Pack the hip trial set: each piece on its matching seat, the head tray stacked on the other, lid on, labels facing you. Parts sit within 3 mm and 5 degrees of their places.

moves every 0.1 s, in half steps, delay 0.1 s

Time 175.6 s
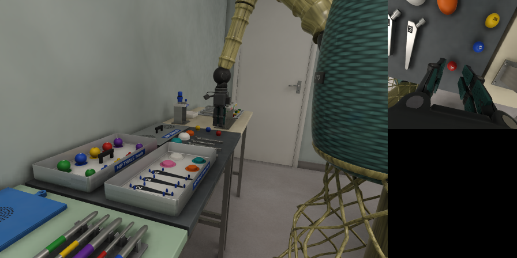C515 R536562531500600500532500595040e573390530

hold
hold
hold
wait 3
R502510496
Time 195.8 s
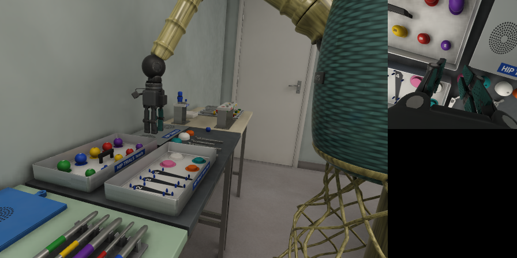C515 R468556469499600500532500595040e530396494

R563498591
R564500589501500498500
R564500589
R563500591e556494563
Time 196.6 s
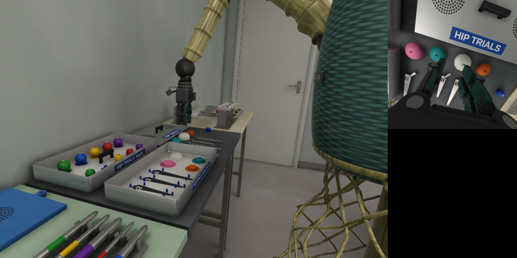C515 R495556508500600500532500595040e555393520

R563500591
R564502591
R563500591
R560500587e577512553
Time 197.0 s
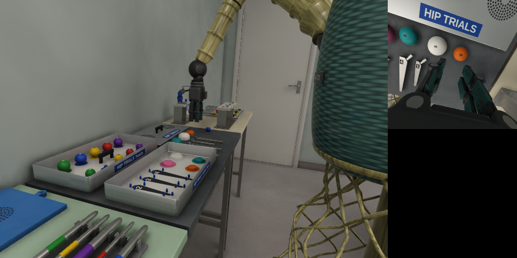C515 R509556528500600500532500595040e571394533

R556506581
R552514576
R538520559
R525522536
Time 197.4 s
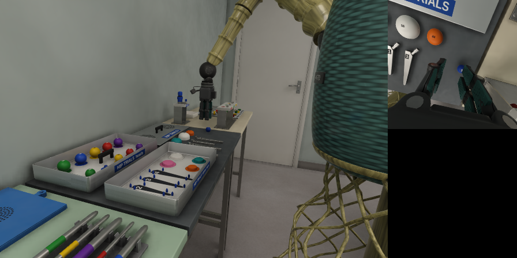C515 R521558546500600500532500595040e584398542

R512518517
R505512507
R502506501500500500500
hold
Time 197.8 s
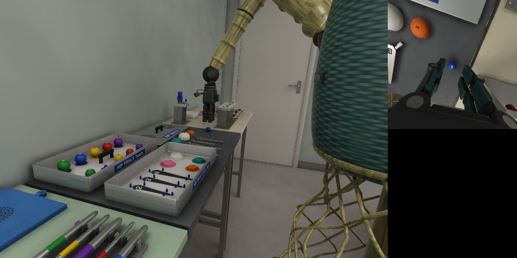C515 R523562549500600500532500595040e583400543

R499500497
hold
hold
hold
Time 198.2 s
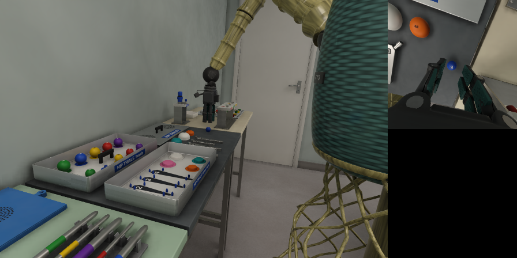C515 R523562549500600500532500595040e583400543

hold
R499510497
R499522497
R499538497e475524506
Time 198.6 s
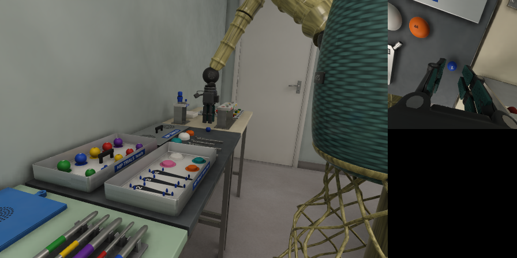C515 R523564549500600500532500595040e582401543

R501546498e470530507
R503544499e471528506
R500532500e476522504
R499520497e486514502
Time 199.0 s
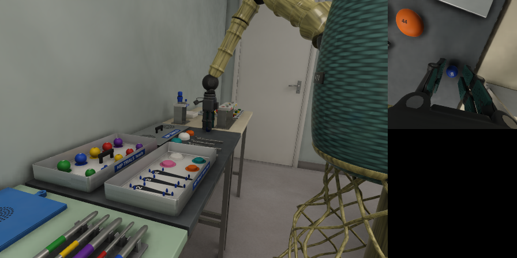C515 R523573549500600500532500595040e576406545

R499510497e491508500
R501504498e496504500
hold
hold
R500500500500500500483
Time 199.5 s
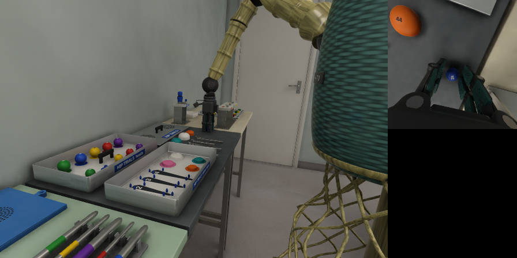C515 R523575549500600500532500595040e574408545

hold
hold
R501498498
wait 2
R501486498
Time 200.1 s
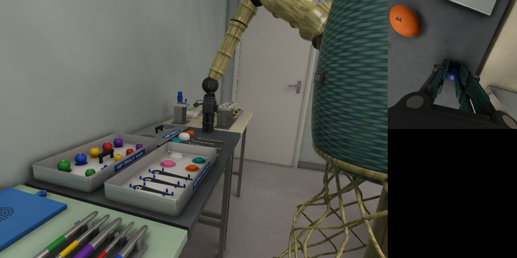C515 R523575549500600500532500595025e574409545

R501470498
R499444497
R495424491e547454490
R480422468e527450477
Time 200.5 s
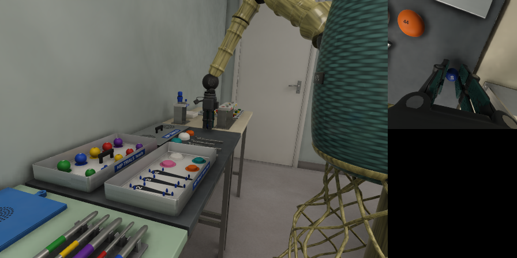C515 R523567549500600500532500595025e581401543

R463436440e492456463
R446460418e457466452
R443482412e435480451
R442494409e426488451
